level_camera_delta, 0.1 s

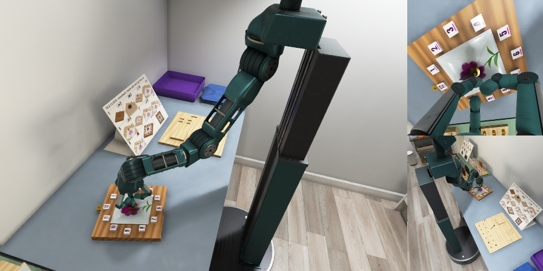R -206 784 592, 0 100 1, 57 0 -82, 13, tips 0 8 149, 15 9 116, -16 9 116. Base. Camera 857, 5 60 80, 100 -9 0

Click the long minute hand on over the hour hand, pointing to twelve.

R500500500500500500498t500492503i502501497m498501496 B500500500
